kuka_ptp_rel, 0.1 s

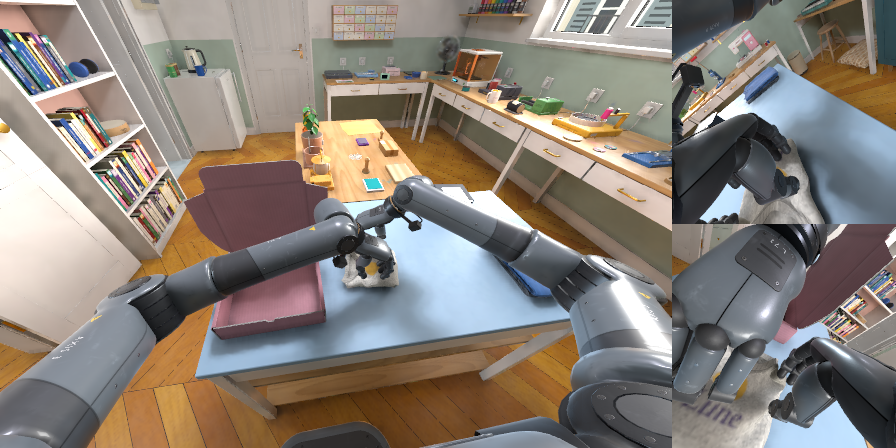R joints 41 60 -41 100 93 -63 -38, 577 -176 66, 0 1 -100, 28 96 1, 33, tips 17 22 124, 26 72 124, 6 71 124, -15 72 121. L joints 59 22 -63 98 72 -62 -14, 465 -165 69, -2 -1 -100, 3 100 -1, 33, tips 17 -22 123, 26 -72 125, 6 -72 125, -15 -72 121. Torso joints 579. Base. Head -9 43. Camera 132 -13 579, 72 -11 -68, -15 -99 0

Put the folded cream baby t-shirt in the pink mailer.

R: PTP_REL {A1 -0.48, A2 -0.29, A3 -0.23, A4 -0.35, A5 -0.29, A6 0.45, A7 -0.50}
R: GRIP(32.9)
L: PTP_REL {A1 -0.28, A2 -0.37, A3 -0.32, A4 -1.10, A5 -0.02, A6 0.55, A7 -0.86}
L: GRIP(33.6)
